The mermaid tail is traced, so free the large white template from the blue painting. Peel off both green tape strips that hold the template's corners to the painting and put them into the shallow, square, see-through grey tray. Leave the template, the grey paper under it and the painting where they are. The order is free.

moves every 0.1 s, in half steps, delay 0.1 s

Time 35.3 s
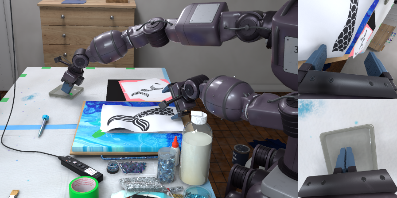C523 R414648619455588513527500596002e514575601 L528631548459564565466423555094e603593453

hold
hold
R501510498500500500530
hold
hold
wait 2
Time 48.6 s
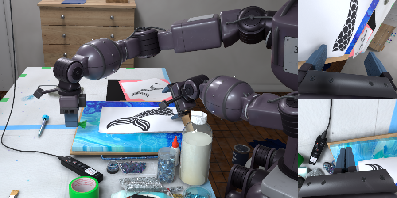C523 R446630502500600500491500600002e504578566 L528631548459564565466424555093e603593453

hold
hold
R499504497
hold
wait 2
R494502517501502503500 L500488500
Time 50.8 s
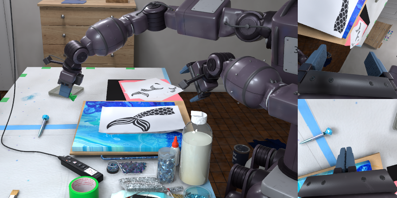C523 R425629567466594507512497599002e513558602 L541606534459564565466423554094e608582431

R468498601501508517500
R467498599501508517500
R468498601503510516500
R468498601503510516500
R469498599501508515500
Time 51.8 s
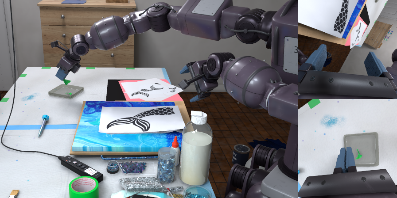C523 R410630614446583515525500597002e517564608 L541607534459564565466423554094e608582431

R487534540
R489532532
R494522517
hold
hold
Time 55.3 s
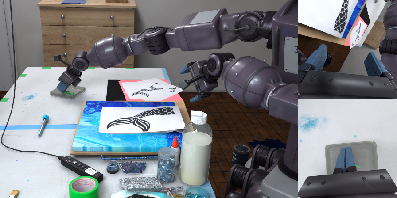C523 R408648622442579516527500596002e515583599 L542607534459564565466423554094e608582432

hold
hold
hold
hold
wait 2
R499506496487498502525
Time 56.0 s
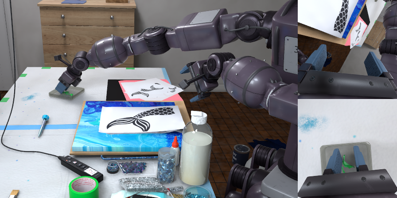C523 R408648623442580517527500596031e515583599 L542607534459564565466423554094e608582431

R500502494473498506500
R499498496466500507500
R500496500466500507500
R499496502468500508500
R503494505472500507500
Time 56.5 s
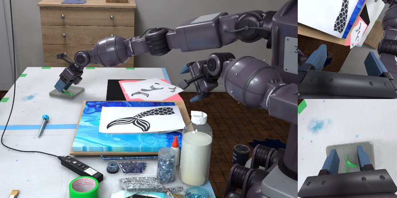C523 R408646622437578498525523594052e516584600 L541606534459564565466423554094e608582431

R503484505482500504500
R503466503
R504446499
R509438499501500498500
R525446496504498489500
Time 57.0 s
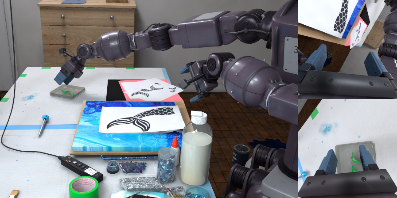C523 R408638623435576490525533591056e519581607 L541606534459564565466423554094e608582431

R543456491506498481500
R557462488510496476500e519398544
R561464487511496474500e514398528 Le500500500
R561468487511496472500e511412516
R561470487510496472500e515430513
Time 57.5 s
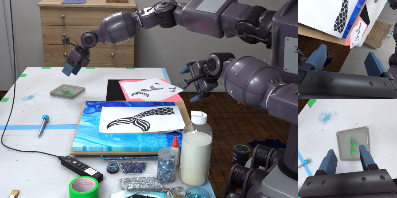C523 R420627620450586495528522594056e524559619 L541607534459564565466423554094e608582432

R559466488509496473500e517438512
R559468486511496472500e519450513
R558462484511494472500e525466521
R560464491511496474500e526478523
R551470494510498478500e521480518
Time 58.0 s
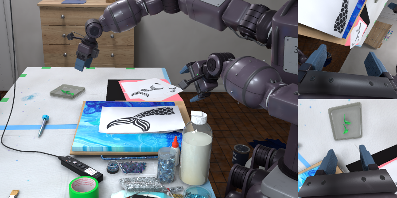C523 R437618616473596503527505596056e530543625 L542606534459564565466423554094e608582432

R534478493508498484500e510484508
R518488498e505492504
hold
hold
hold
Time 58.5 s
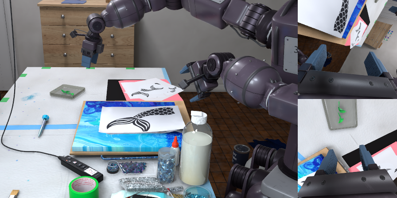C523 R442615615480598506527500596056e532541626 L541607534459564565466423554094e608582431

hold
hold
hold
hold
hold
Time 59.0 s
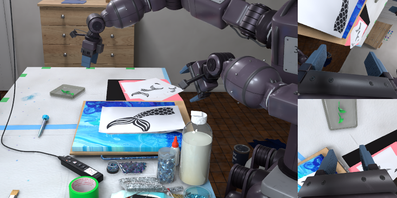C523 R442615615480598506526500596056e532541626 L541607534459564565466423554094e608582431

hold
hold
hold
hold
hold
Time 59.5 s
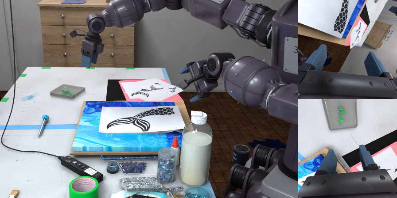C523 R442615615480598506526500596056e532541626 L541607534459564565466423554094e608582431

done
